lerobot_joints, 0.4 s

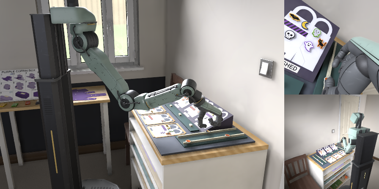R joints 23 35 79 21 -83 -30, 747 -181 46, 1 2 -100, 98 20 2, 16, tips 22 31 129, 23 81 130, 8 52 89, -13 48 79. Torso joints 601. Base. Camera 495 -1429 619, -7 95 -30, 100 7 -2
{"j1.pos": 22.6, "j2.pos": 35.4, "j3.pos": 79.2, "j4.pos": 20.8, "j5.pos": -82.6, "j6.pos": -30.5, "grip.pos": 14, "thumb_x.pos": 22.0, "thumb_y.pos": 31.3, "thumb_z.pos": 128.6, "index_x.pos": 22.9, "index_y.pos": 81.1, "index_z.pos": 130.5, "middle_x.pos": 8.3, "middle_y.pos": 52.0, "middle_z.pos": 89.2, "ring_x.pos": -13.2, "ring_y.pos": 48.4, "ring_z.pos": 79.5, "t1.pos": 600.5, "forward.pos": 0.0, "left.pos": 0.0, "turn_left.pos": 0.0}

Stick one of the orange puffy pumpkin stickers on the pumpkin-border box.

{"j1.pos": 23.6, "j2.pos": 47.0, "j3.pos": 57.1, "j4.pos": 21.0, "j5.pos": -71.6, "j6.pos": -33.7, "grip.pos": 14, "thumb_x.pos": 22.4, "thumb_y.pos": 31.0, "thumb_z.pos": 129.4, "index_x.pos": 23.2, "index_y.pos": 80.8, "index_z.pos": 130.4, "middle_x.pos": 8.3, "middle_y.pos": 52.0, "middle_z.pos": 89.3, "ring_x.pos": -13.2, "ring_y.pos": 48.4, "ring_z.pos": 79.2, "t1.pos": 600.6, "forward.pos": 0.1, "left.pos": 0.0, "turn_left.pos": 0.0}
